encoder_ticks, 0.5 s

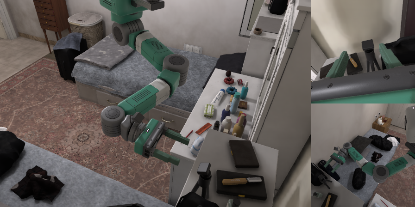R joints -5 85 90 84 -1 -108 -93, 651 -234 1383, 88 47 -11, 47 -88 0, 70. Torso joints 377. Base. Camera 982 -572 1945, -62 46 -64, 60 80 1
1993,3011,3077,3005,2032,825,991,70,377,0,0,2048

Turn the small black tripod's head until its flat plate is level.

1997,2993,3082,2869,2035,967,985,70,378,0,0,2048
